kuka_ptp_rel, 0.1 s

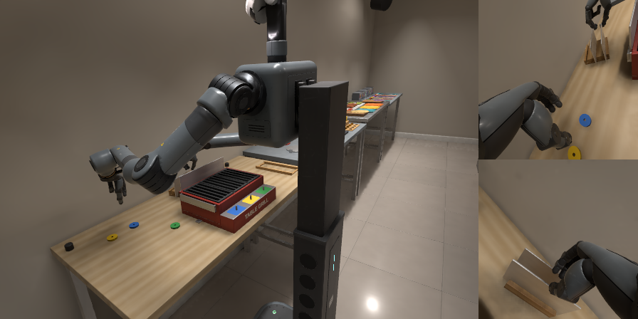R joints 24 22 -37 83 13 -52 30, 649 -112 149, 8 2 -100, 97 24 8, 17, tips 17 30 123, 25 64 125, 6 63 125, -13 40 66. L joints 21 47 -24 86 63 -54 -20, 620 308 169, 0 0 -100, -81 59 0, 52, tips 17 -12 124, 27 -81 125, 6 -81 124, -13 -40 66. Torso joints 876. Base. Camera -381 810 656, 57 -75 -33, -81 -58 -6

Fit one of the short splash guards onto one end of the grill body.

R: PTP_REL {A1 -0.11, A2 -0.56, A3 -0.30, A4 -1.74, A5 -0.51, A6 1.54, A7 0.09}
R: GRIP(17.2)
L: GRIP(52.5)
